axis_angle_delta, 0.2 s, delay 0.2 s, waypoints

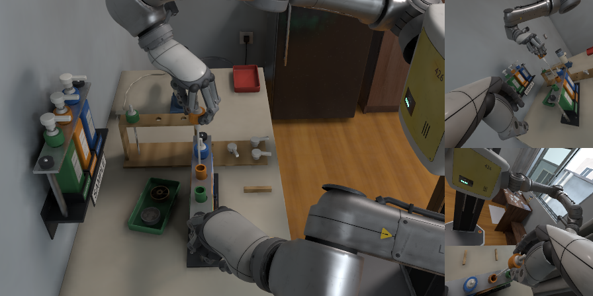R 622 102 1115, -2 1 -100, -78 62 2, 25, tips 15 31 134, 26 72 135, 7 72 135, -11 47 60. L 587 394 1063, 30 -30 -91, -64 64 -42, 30, tips 15 -28 134, 26 -73 135, 7 -74 135, -11 -43 71. Base. Camera 575 807 1638, 0 -75 -66, -100 2 -2

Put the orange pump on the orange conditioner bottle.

right position: 0.0 0.0 -1.0; rotation: 0.20 -0.08 -0.98 0.5; gripper: 1.0; thumb: 0.0 2.0 -0.6; index: -0.2 -1.0 -0.3; middle: 0.0 -1.0 -0.3; ring: 0.0 0.0 0.0
left position: 0.0 0.0 0.0; rotation: 0.74 0.25 -0.62 0.5; gripper: 3.1; thumb: 0.0 0.1 0.0; middle: 0.0 0.0 0.0; ring: 0.0 0.0 0.0
base: 0.0 0.0 0.0
